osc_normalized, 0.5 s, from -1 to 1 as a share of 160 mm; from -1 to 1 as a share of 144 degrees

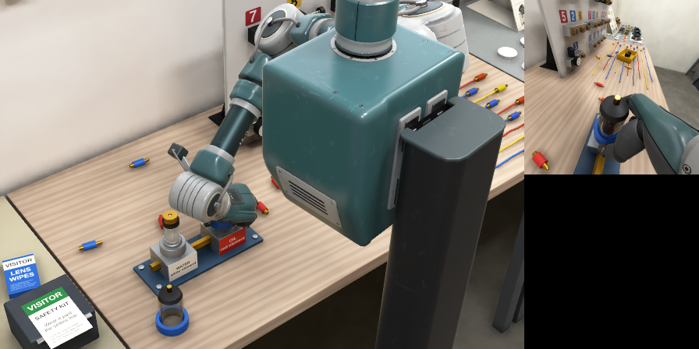R 403 -75 77, 43 -11 -89, -23 -97 1, 51, tips 14 13 124, 24 79 125, 6 79 125, -10 40 63, -21 39 57. Base. Camera -480 708 1136, 55 -55 -63, -71 -71 1

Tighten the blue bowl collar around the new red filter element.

[0.013, 0.014, 0.000, -0.002, -0.003, -0.404, 0.24, -0.011, -0.132, 0.061, 0.004, 0.059, 0.020, 0.002, 0.052, 0.028, 0.001, -0.001, -0.027, -0.001, 0.001, -0.023, 0.000, 0.000, 0.000]
